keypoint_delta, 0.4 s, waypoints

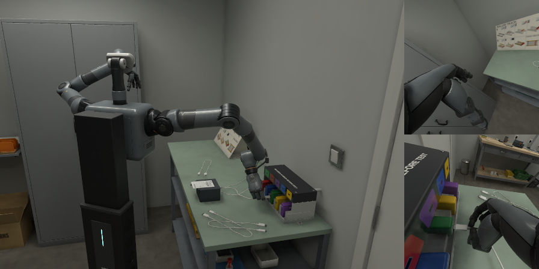R 314 758 1331, 37 92 10, -16 16 -97, 0, tips 15 38 107, 24 51 109, 6 45 65, -13 42 58. L -429 283 1861, 0 100 0, -31 0 -95, 96, tips 17 13 122, 29 -106 123, 6 -107 125, -18 -107 121. Base. Camera 1668, 0 30 95, 100 -1 0

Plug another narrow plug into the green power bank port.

R507499502500500500500500500t503507497i499492495m500499503r500500501 L502500500500500501500500501 B500500500
